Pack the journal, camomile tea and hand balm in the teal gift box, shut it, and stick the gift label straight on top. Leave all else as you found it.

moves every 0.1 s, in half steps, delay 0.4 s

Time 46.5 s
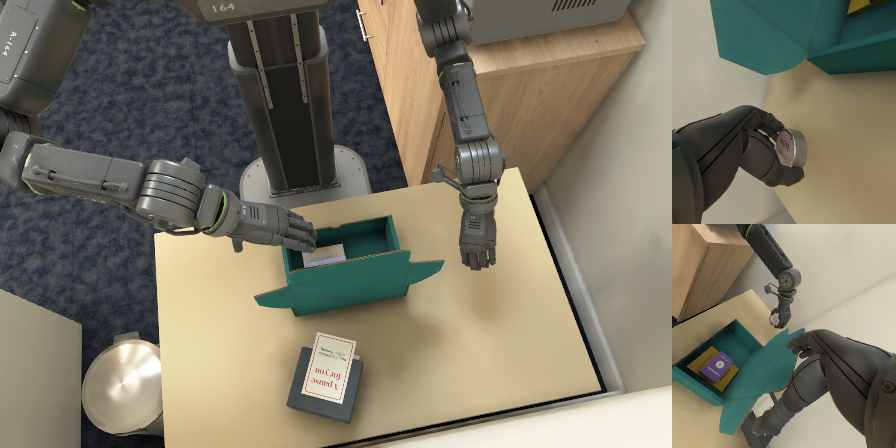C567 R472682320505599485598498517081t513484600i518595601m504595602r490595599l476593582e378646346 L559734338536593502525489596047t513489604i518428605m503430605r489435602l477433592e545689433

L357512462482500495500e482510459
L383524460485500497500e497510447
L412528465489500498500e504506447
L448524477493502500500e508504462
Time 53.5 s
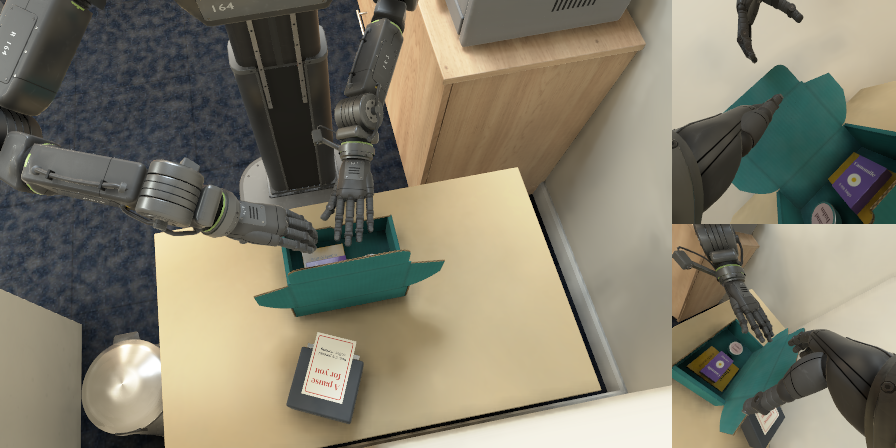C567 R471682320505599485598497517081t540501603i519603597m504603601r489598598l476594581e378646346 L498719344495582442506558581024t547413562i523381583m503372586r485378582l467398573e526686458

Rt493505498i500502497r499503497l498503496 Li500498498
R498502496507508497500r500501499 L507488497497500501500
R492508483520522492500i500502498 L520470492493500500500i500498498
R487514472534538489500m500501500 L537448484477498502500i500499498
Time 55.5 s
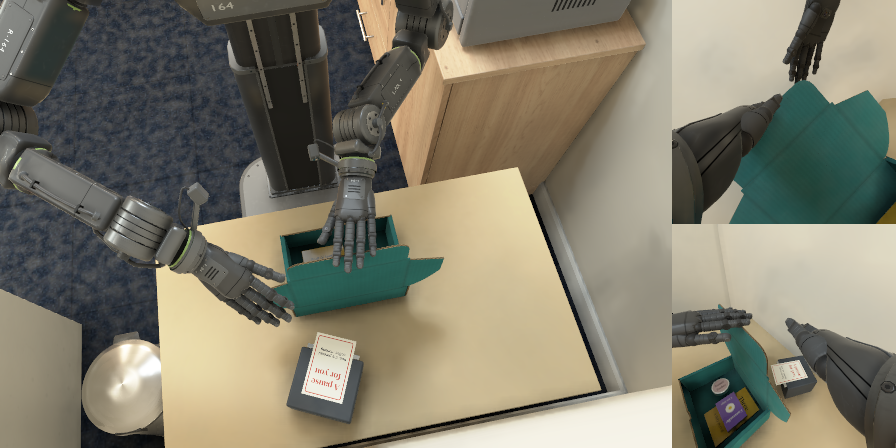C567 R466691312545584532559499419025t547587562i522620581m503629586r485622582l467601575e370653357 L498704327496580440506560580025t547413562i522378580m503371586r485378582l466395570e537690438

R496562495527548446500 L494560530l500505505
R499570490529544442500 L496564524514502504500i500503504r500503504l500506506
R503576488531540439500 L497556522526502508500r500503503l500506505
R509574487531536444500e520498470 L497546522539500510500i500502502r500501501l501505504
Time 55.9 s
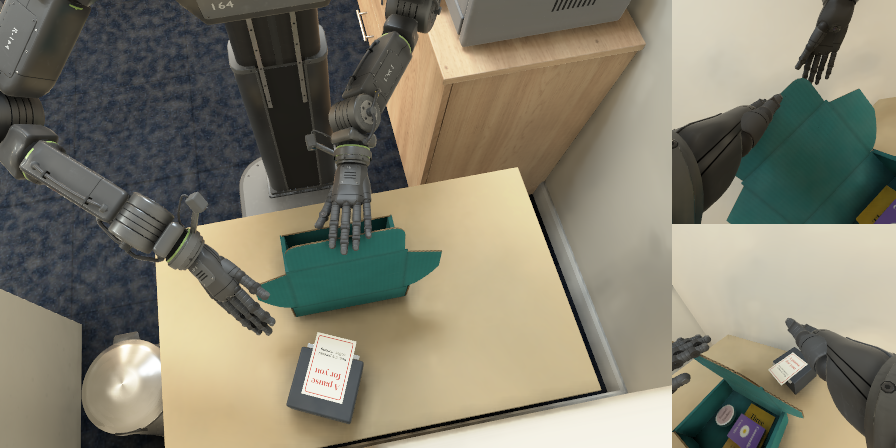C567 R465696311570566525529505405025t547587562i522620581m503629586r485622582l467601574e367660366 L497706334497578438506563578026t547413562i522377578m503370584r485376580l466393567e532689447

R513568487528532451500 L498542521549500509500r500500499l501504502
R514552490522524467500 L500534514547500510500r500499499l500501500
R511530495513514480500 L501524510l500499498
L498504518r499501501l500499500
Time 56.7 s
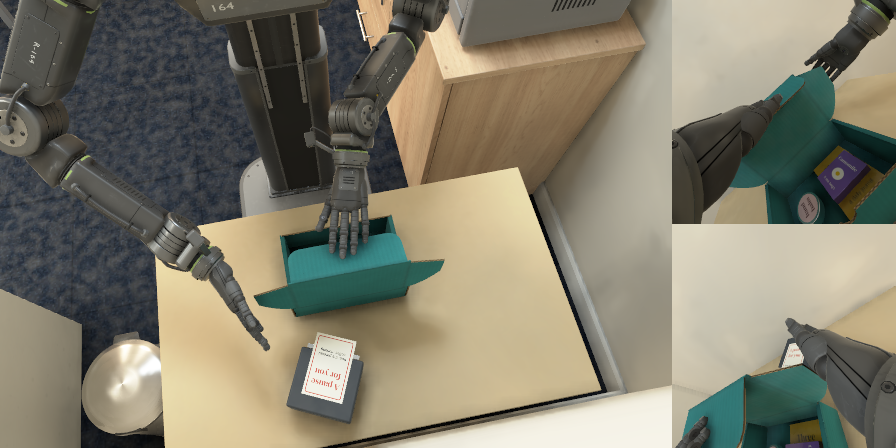C567 R468714308599514503499528404025t547587562i522620581m503629586r485622582l467601574e373667367 L495720342492591460503540592026t547413562i522380582m504368582r486376579l466398571e537689446

L510428557492494523500m500504504r500503503
L530432527479490539500m500501501r500501501
R502500501 L550438497467486550500m500499498
L567446472458486556500r501498498
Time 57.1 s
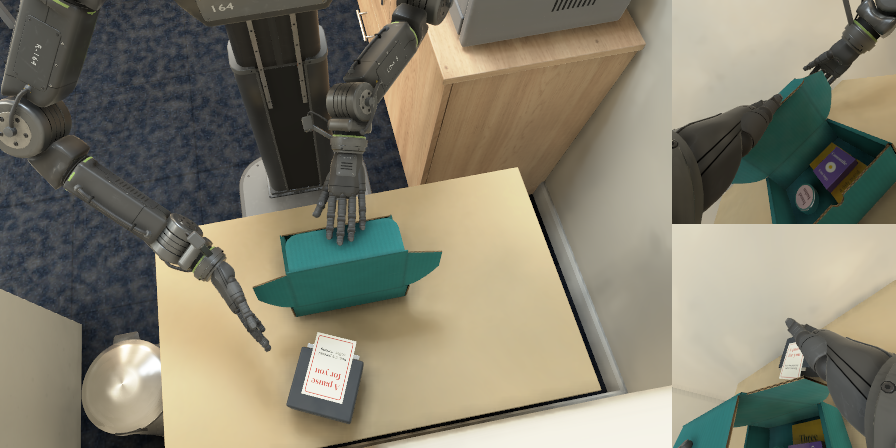C567 R469715308599513502498529404025t547587562i522620581m503629586r485622582l467601574e373668367 L494715349491592463503537593025t547413562i522379581m503370585r485377581l466396571e539686451

L575452456451488559500
L581462444450492560500
L587470435450496560500
L592478424455502564500
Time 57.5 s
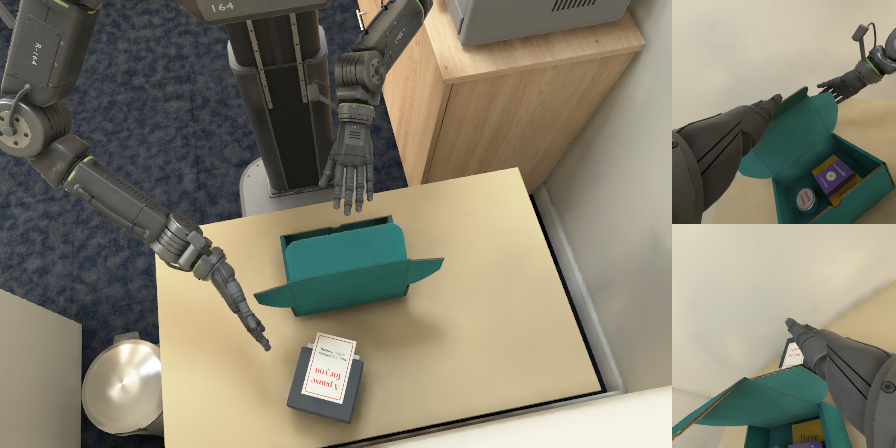C567 R469715308599513502498529404025t547587562i522620581m503629586r485622582l467601574e374668367 L496704355478586455492545589024t547413562i522379581m503373587r485379583l466397571e542681461

L600488413463508566500
L602500405476516568500
L600516401495522569500
L590528409515526563500
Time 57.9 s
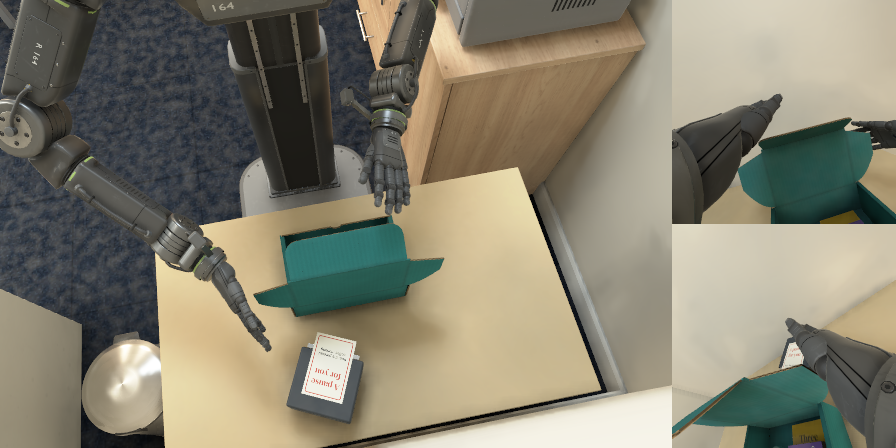C567 R469715308599513502498529404025t547587562i522620581m503629586r485622582l467601574e374668367 L508697346456561434471560574024t547413562i522379581m504372585r486378582l466397571e540680464

L577538421534528557500
L562546440548528547500
L545552458557526541500
L532556473565522536500
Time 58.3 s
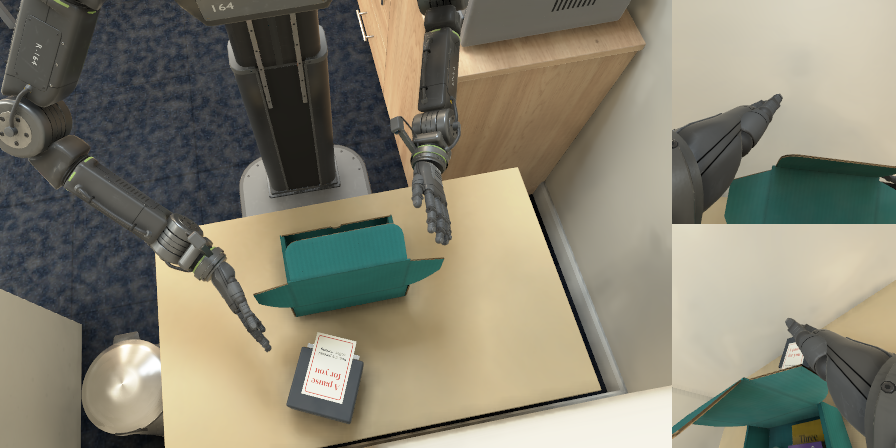C567 R469715307599513502498529404025t547587562i522620581m503629586r485622582l467601574e374668367 L523696331434529431453556568024t547413562i522379581m503372585r486378582l466397571e549684449

L519560486569518534500
L506560494564514533500
L491556503557508533500
L484542506542504528500
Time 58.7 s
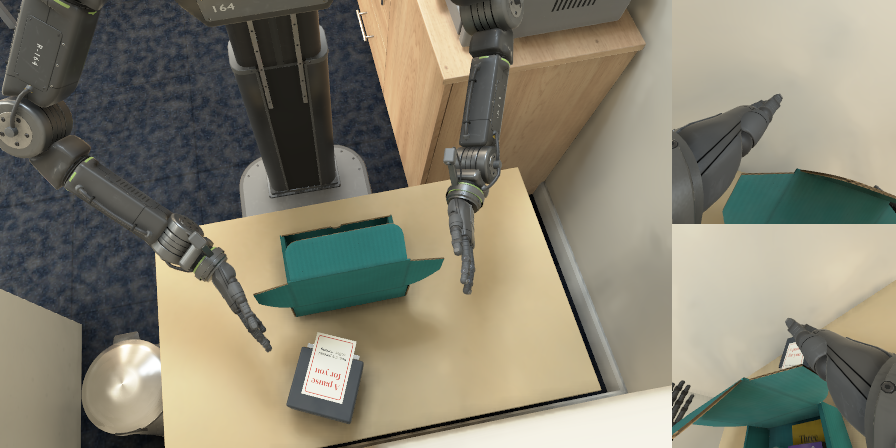C567 R469715307599513502498529404025t547587562i522620581m503629586r485622582l467601574e374668367 L532702320416519449454525585024t547413562i522379581m503372585r486378582l466397571e568676430

L484524506525502517500
hold
hold
R499498502
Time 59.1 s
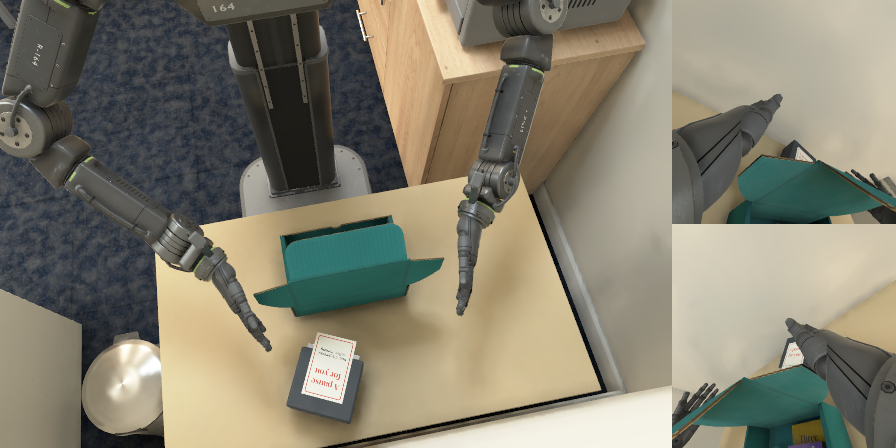C567 R469715307599513502498529404025t547587562i522620581m503629586r485622582l467601574e374668367 L534712318408516463461485591024t547413562i522379581m503372585r486378582l466397571e578666418

hold
L499498502500500500500
hold
R507498504 L492498502
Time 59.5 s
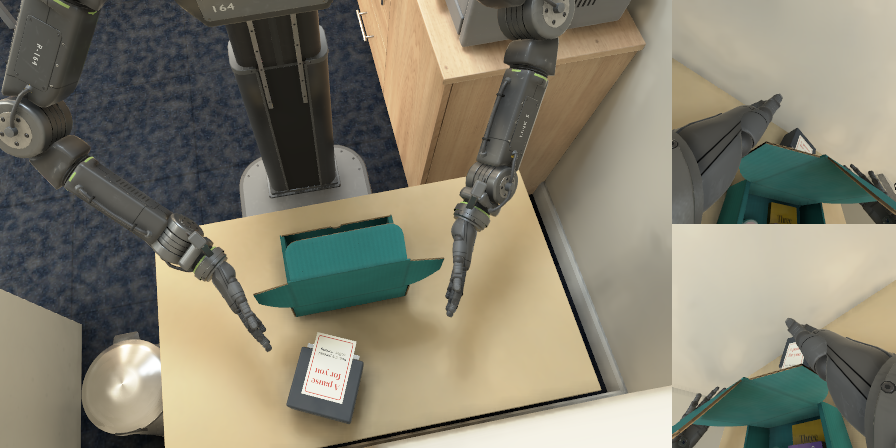C567 R469715308599513502498529404025t547587562i522620581m503629586r485622582l467601574e374668367 L532715319407513466463472589024t547413562i522379581m503372585r486378582l466397571e579664416

R518498509 L477498502
R528498516 L466498504
R529498524 L462498510
R521498533 L468500519
R514498541 L473498530
R513496545e517554579 L475500537
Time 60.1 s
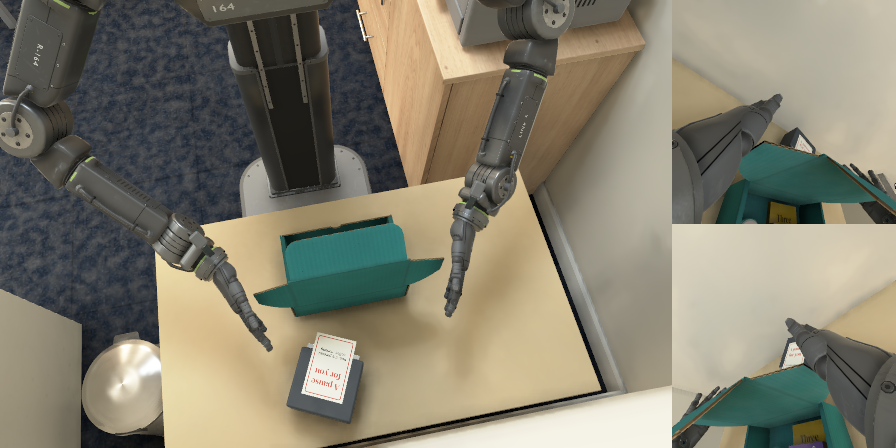C567 R470715308599513502498529404025t547587562i522620581m503629586r485622582l467601574e374669368 L531715319407513466463472589024t547413562i522379581m503372585r486378582l466397571e579665416

R517496543e536562597 L471498536
R522498536l499502497e550562594 L465500527
R530500523e559554573 L456500512
R540502512l499503496 L451500498
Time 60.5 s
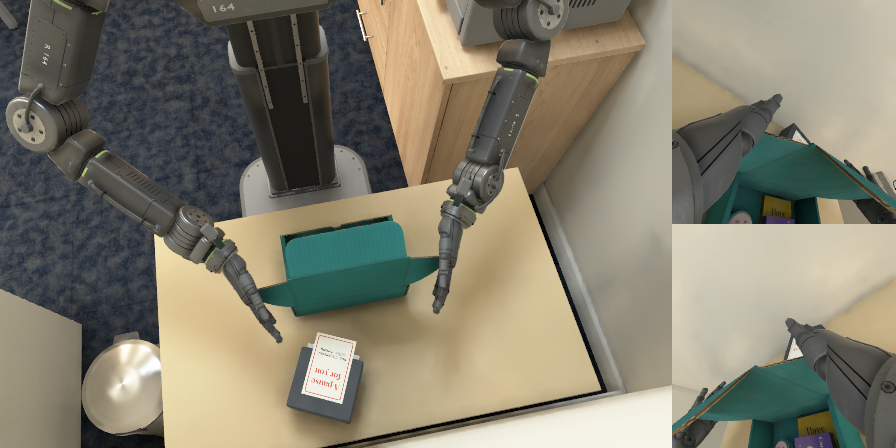C567 R473715312599513502498529404025t547587562i522620581m503629586r485622582l467601574e376675375 L526715321407514466463472589024t547413562i522379581m504372585r486378582l466396571e577666418

R546504507l499503496 L450502488
R545502504499506497500 L455502484499494502500
R538500501499518497500l500502498 L464500485499482502500
R530500498499530497500l500502498 L473500489501472503500
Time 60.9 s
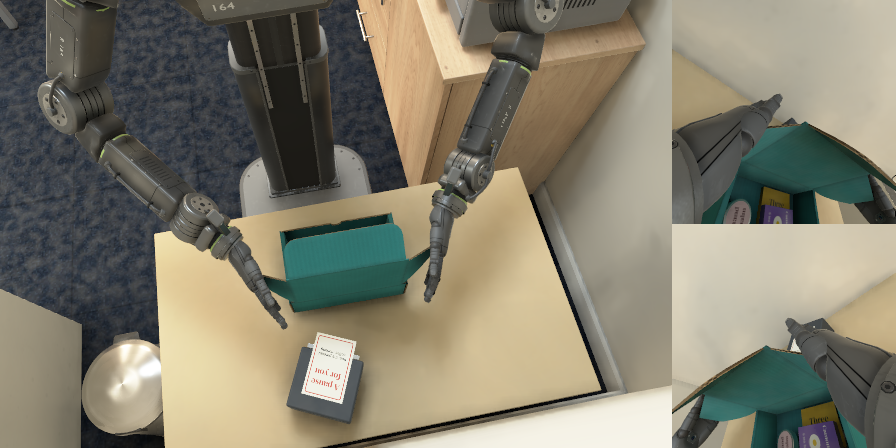C567 R476715318599514502498528404025t547587562i522620581m503629586r485622582l467601574e382684389 L522715326407514466463472589024t547413562i522379581m503372585r486378582l466396571e576668422

R523500498502538497500l500502498 L477500492501464503500t498500501
R519502496502540497500t498500501l500501498 L480500491501462503500t498500502
R518502495504542498500e633506585 L481502489501460503500t498501503
R515502496503534499500l500499500 L485502490501466503500
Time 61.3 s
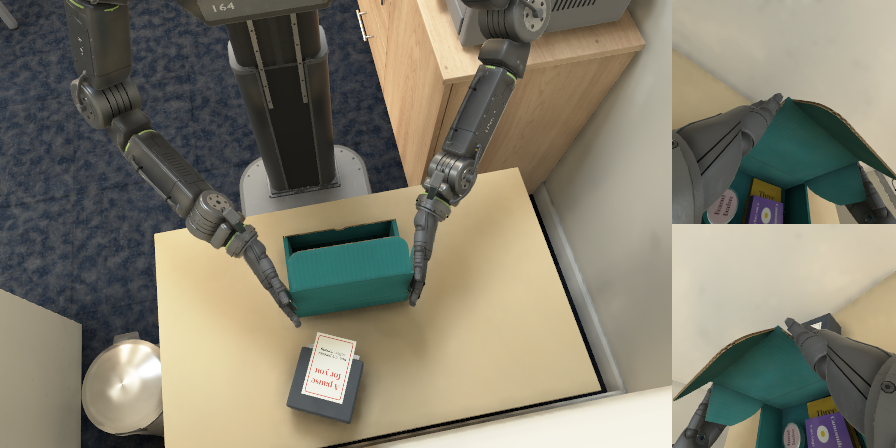C567 R482715318599513499495528404025t548587562i522620581m503629586r485622582l466602573e392689396 L515715323408513463460472588024t548413561i522379581m504372585r486378582l466397571e572673422

R511502498 L487502494502476501500
R507500500501510498500 Lt498501503l500502502
R507500500
Rl498500499 Lt497501503
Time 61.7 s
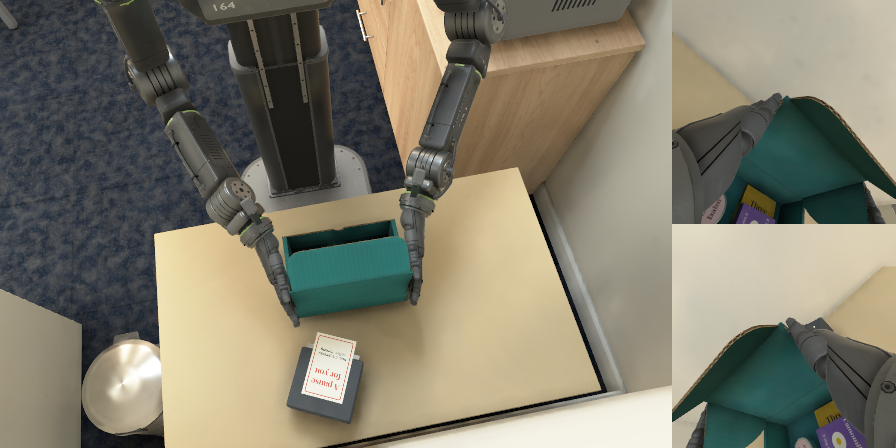C567 R485715316597512478476529407025t547588562i522620581m503629586r485622582l467604571e412694412 L513715321417512445444471578024t547412561i522379581m503372585r486378582l466395570e557683431

Rt498500501
Ll499502502
Rl497500499
R505500503499500497500t498500501l497500498 L491502503t497500502l499502502
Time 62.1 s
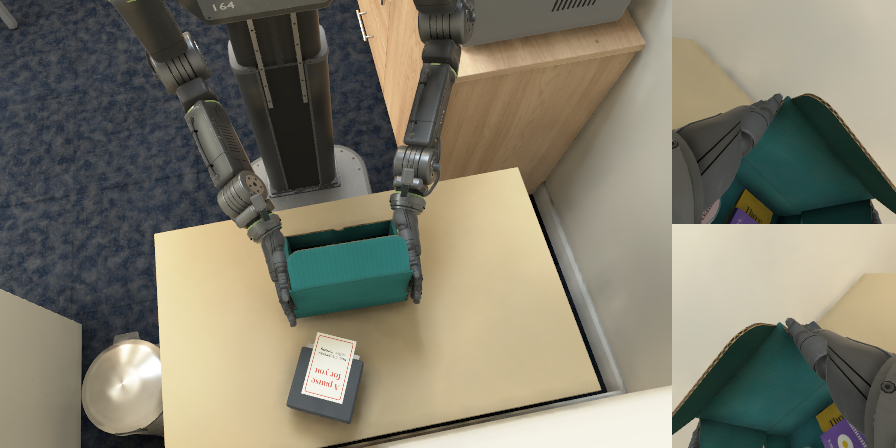C567 R486715316594512469467529410025t547587562i522620581m503629586r485622582l468603572e420693416 L513715320423512437436471571025t548413562i522379581m504372585r486378582l467396570e547688435

R506506516497506498500l497500498 L488508518494500501500
R505512532493512496500t498500501l497500498 L484516535490498501500l499503503
R504516548489512495500l498501497 L482522548486496500500
R503518557487510494500l498500497 L481526557482496498500
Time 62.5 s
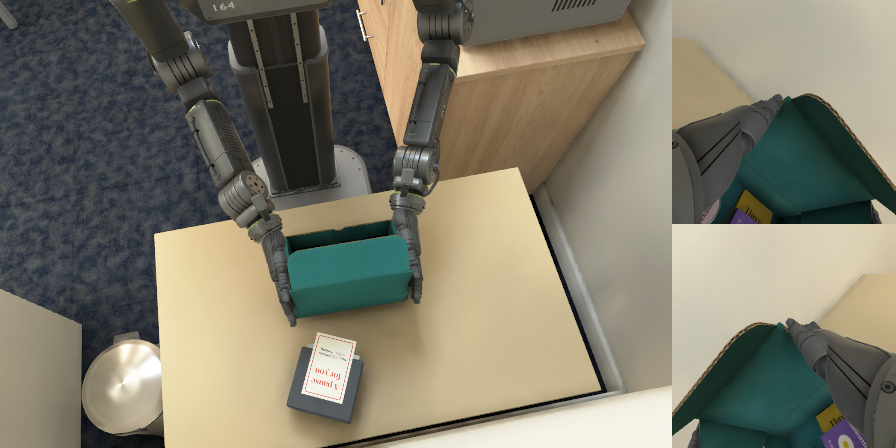C567 R486715315594512469466529410025t546587562i522620581m503629586r485622582l467603572e421693417 L513715320424512437436471571025t547413562i522379581m503372585r486378582l467396571e547688435

R500524558483508493500l498501497 L481530557479494498500t496500503l499503503
R498530557479506495500t498500502l499502495 L483536554476496496500l499503503e429506541
R496534553477504499500l501500500 L484540549477498492500l500503503e434506530
R494538552475502505500t498500502l502498504 L486542546480500484500l500503503
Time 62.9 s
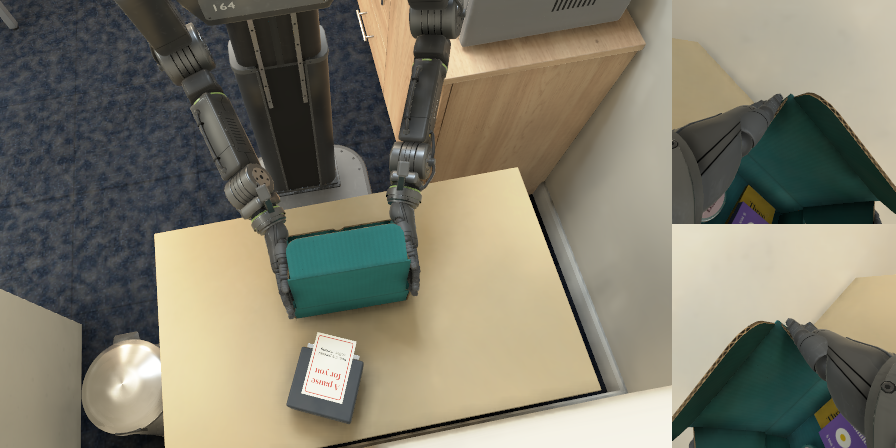C567 R486717320592510463461526411025t546587562i522620581m503629586r485622582l466604571e422692421 L512717325425509435435476572025t547413562i522379581m504372585r486378582l467397571e543688439

R492540545475498512500l502497505 L491542542485504476500t498500502
R490540539476496522500l501499503 L495542535488506468500l500499500
R490540532478492529500t499499502 L499542531493508464500t497500502l500498498
R490538529480490533500 L501540527497510462500t496500503l500497497
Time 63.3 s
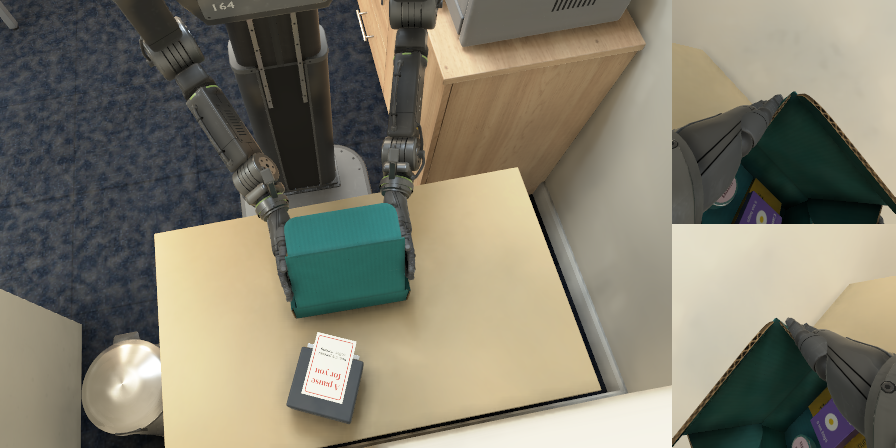C567 R485721329591504458458516411025t547587562i522620581m503629586r485622582l465605568e416692424 L510723334427503432432487572025t547413563i522379581m504372585r486378582l466399573e533689446

R488536525484490535500l500500499 L503536524500510461500t497501503
R487536523487490537500l500501498 L504536522501510460500
R488534521489490538500 L504536519502510458500t498501503
R489536519489490538500l500501498 L505538521502510458500t501502503
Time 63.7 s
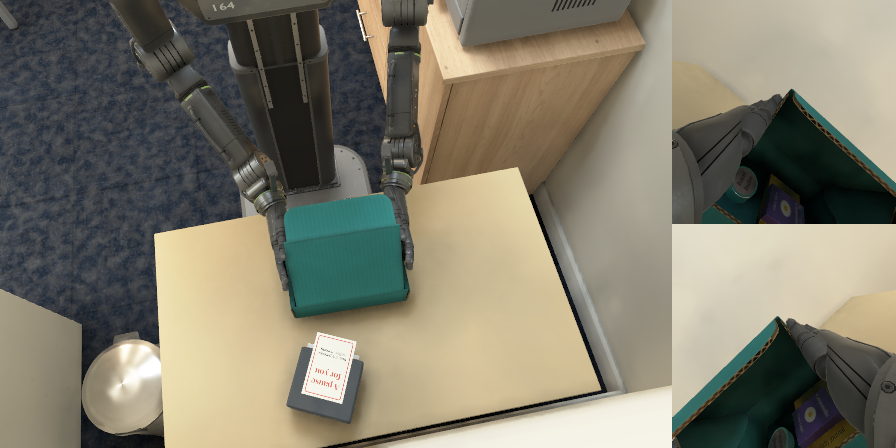C567 R483728334591510459459499409024t546588562i522620581m503629586r485622582l466603572e411692424 L511729339426511433433503574024t546412562i522379581m504372585r486378582l466399574e529690449

R489538517489490538500t502498503 L505542521502510458500t502503503
R490540515486492539500 L505546518499506458500t501503504
R489544512486494539500t504497503l500501498 L506550516499504458500t503504504
R491544513485496536500t503497503 L504550515498502460500t505504504
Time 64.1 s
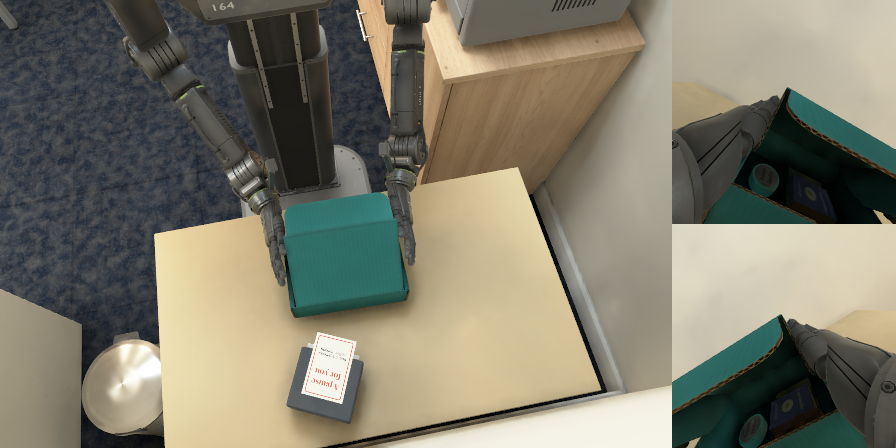C567 R480734338589525462465485407024t544588562i522620581m503629586r485622582l467603573e408692424 L512735343427527437439517577023t542411562i522379581m504372585r486378582l466397572e530689450

R496534509489498527500t506496504 L501538510498502470500t506505504
R499518504t507495504 L499522504t506505505
R489498498t506496504 L511502502t507505505
R474486495t509494503 L525488502
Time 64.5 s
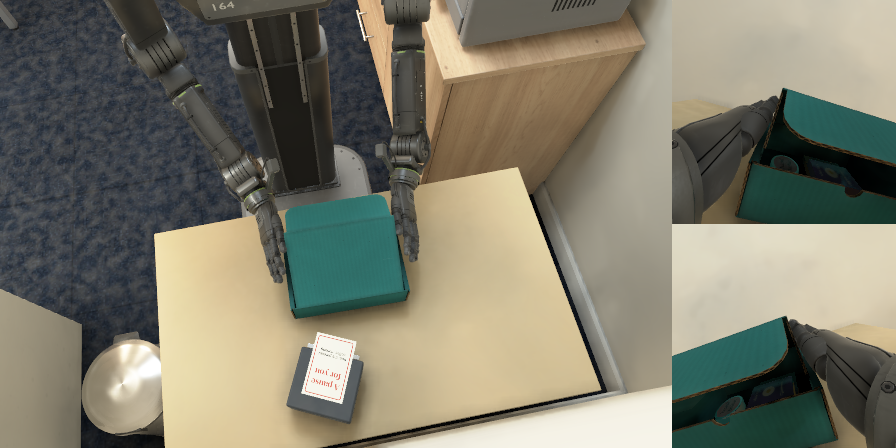C567 R477741340584540463472472408023t542589562i522620581m503629586r485622582l467602574e407691425 L515743346433542438446530579023t541411561i522379581m504372585r486378582l466397572e530689450

R461476493t507496503 L539478507t507505504
R456474494t507497500 L543474507t505503502
R465478495499498502500t502500499 L533480508t500499498
Rt498502498 L519488503t498497497
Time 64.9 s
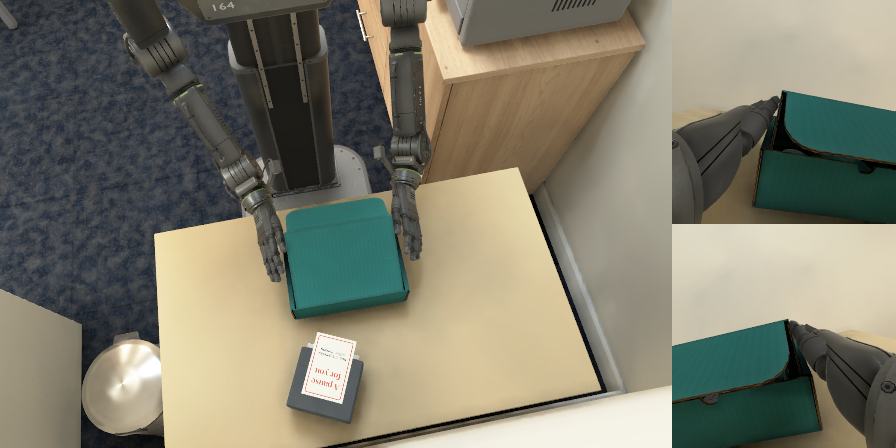C567 R475744341581545461475467409024t543588564i522620581m503629586r485622582l467602574e408691426 L516746347437547438449536579024t544412563i522379581m503372585r486378582l466397572e528689449

Rt497503498 Lt497497497
Lt497498499
Lt499499499
hold
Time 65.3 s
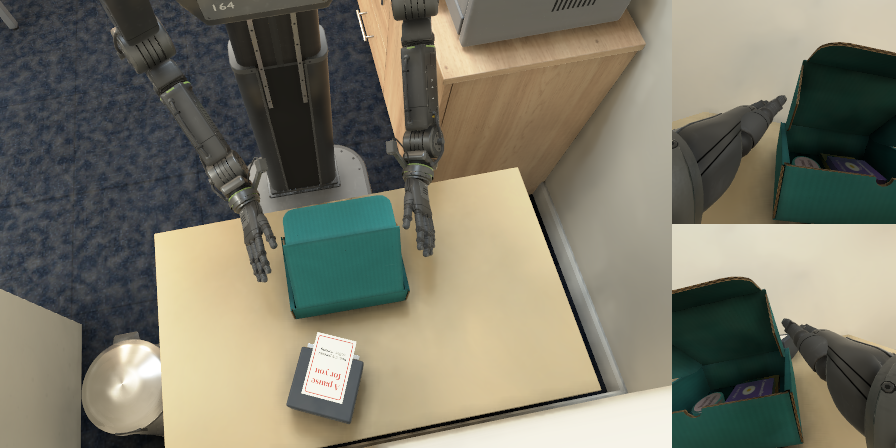C567 R468741340580546462476467409027t550585564i522620581m503629586r485622582l467602574e402690427 L522742348437548439450536579027t549415565i522379581m503372585r486378582l466397572e533688452

Lt501500499
R500500500
L497500501t499500500
R501502498 Lt499500500
hold
R500500500 Lt501500500
L500500500
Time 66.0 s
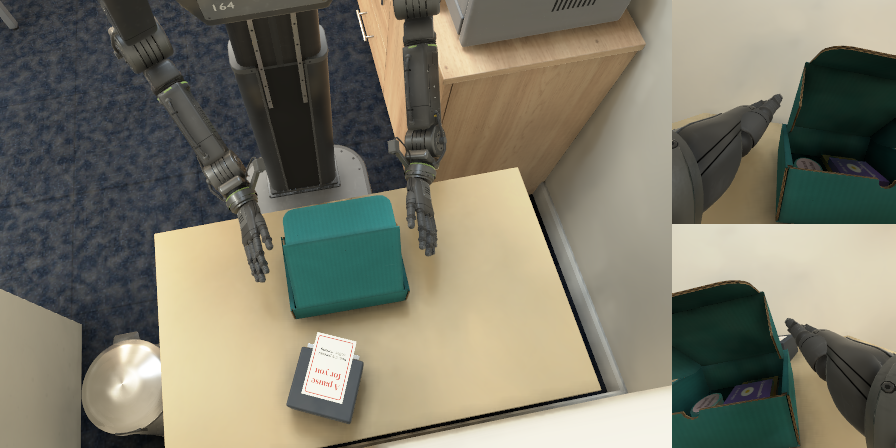C567 R468740340580546462476466409025t547587563i522620581m503629586r485622582l467602573e401690427 L523742348438548439450536579025t547413562i522379581m503372585r486378582l466397572e534687452

hold
hold
R491482484501494506500 L503498514501500498500
R483464467504488515500 L504494529502502497500
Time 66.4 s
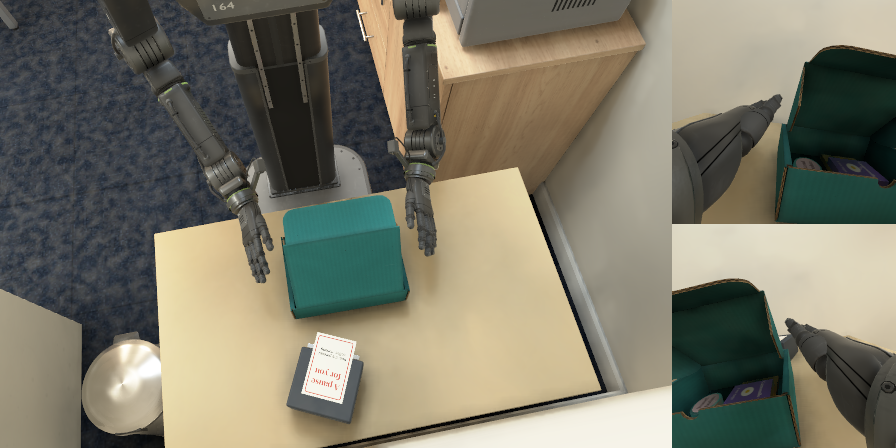C567 R468741340580546462476466409025t547587563i522620581m503629586r485622582l467602573e401690427 L523742348438548439450536579025t547413562i522379581m504372585r486378582l466397572e534687452

R482440444508478527500 L509490547503502492500
R489426430512470539500 L509488559505502489500
R513420420515462546500e435496392 L508486570507502486500
R537422419517456550500e444492350 L504482580511504481500
R566434424516450547500e463484314 L495478583514506476500
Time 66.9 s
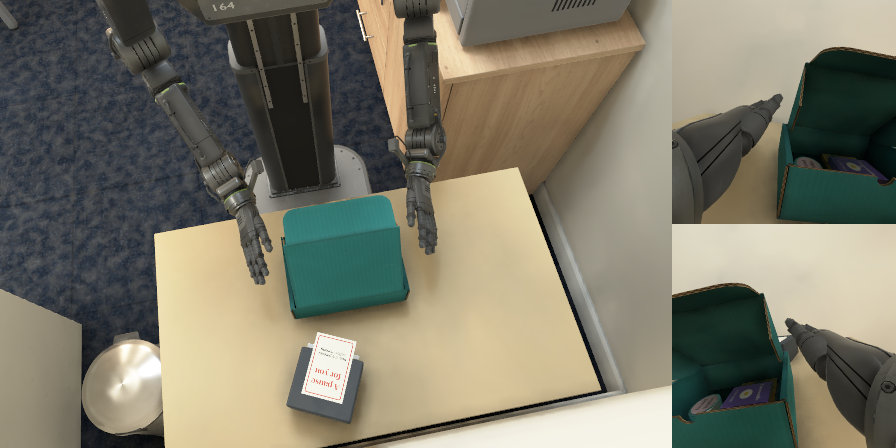C567 R467739338580549465480467408025t547587563i522620581m503629586r485622582l467602573e399690426 L523742350438549439451536579025t547413562i522379581m504372585r486378582l466397572e534687454

R586448433516444544500e490472296 L480476580517506471500
R602468445513438538500 L462474571516508465500
R609486460512434532500 L448472559517510461500
R606504475509434526500 L437472544513514458500
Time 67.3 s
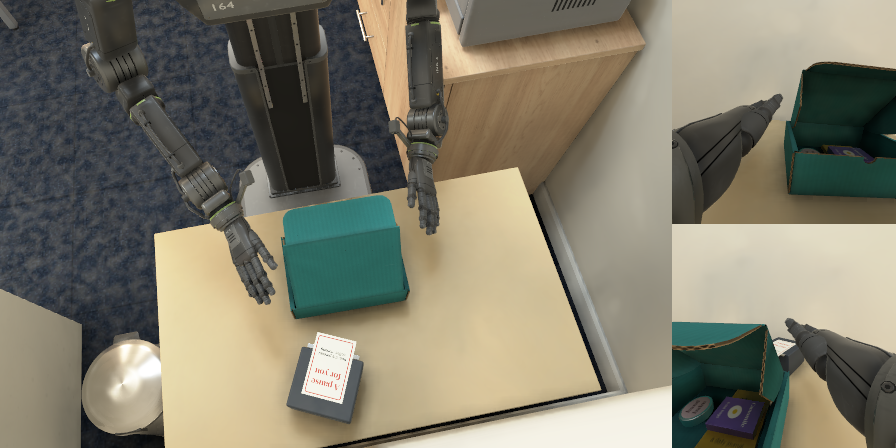C567 R468727326572568484505472404025t547587563i522620581m503629586r485622582l467602573e389689412 L525740361441556442455537581025t547413562i522379581m504372585r486378582l466397572e536681463

R598518491507438522500 L430472533510516456500
R577526504506452516500 L424474524507516457500
R552534516504466512500 L423474518505516457500
R526546529504482508500 L423474514502516458500
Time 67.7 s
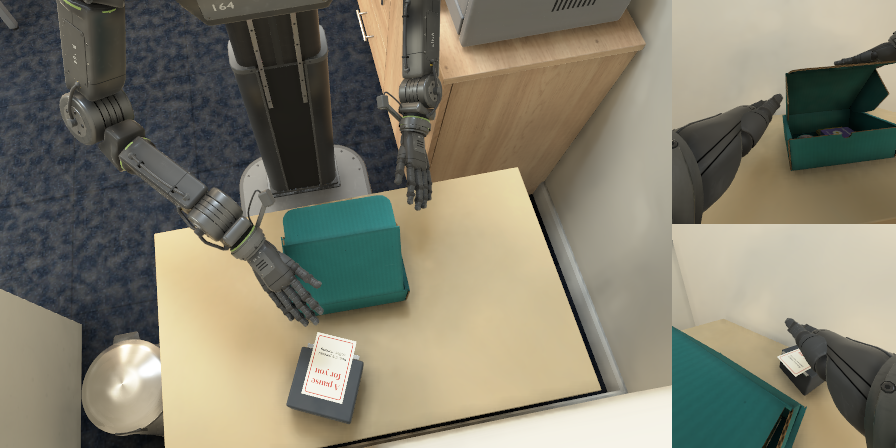C567 R483722318555583511540484410025t547587563i522620581m503629586r485622582l467602573e390684380 L520737373451571450465536586025t547413562i522379581m503372585r486378582l466397572e536673475

R508558539505492503500 L425474512502518458500e493500503
R498566547506498502500 L428474510501516460500e496504499
R494570549507500500500 L437476508500514464500e495506497
R493566546 L446478509500510471500e488504499
